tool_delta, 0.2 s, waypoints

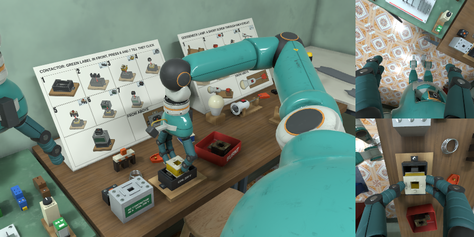R -7 489 664, 0 100 0, -66 0 75, 38, tips 0 -28 146, 12 28 146, -12 27 147. L -221 280 332, 0 100 0, 47 0 89, 126, tips 0 75 145, 12 -74 147, -12 -74 147. Base. Camera 557, -1 48 88, 100 1 0

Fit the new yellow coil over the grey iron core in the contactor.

R500500508500500501485t500513497i500490498m500491497 L500500500 B500500500
